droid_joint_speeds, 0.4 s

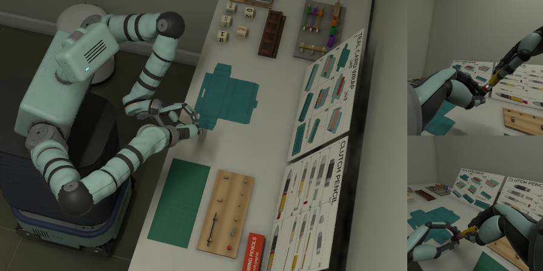R joints 134 77 -99 124 -112 34 -98, 537 -37 169, -5 62 -79, 97 22 11, 9, tips 13 26 105, 18 47 106, 4 47 105. L joints 141 30 -120 134 83 -144 -106, 528 4 120, 80 -47 -38, -60 -63 -49, 10, tips 13 -27 105, 18 -50 105, 4 -50 105. Torso joints 93. Base. Camera 791 -1051 1777, -11 52 -84, 97 24 2

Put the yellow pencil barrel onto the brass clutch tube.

[-0.05, -0.05, 0.02, 0.01, -0.15, 0.01, 0.14, 1.00, 0.000, 0.000, 0.000, 0.000, 0.000, 0.000, 0.000, 0.000, 0.000, 0.00, 0.00, 0.00, 0.00, 0.00, 0.00, 0.00, 1.00, 0.000, 0.000, 0.000, 0.000, 0.000, 0.000, 0.000, 0.000, 0.000, 0.000, 0.000, 0.000, 0.000]
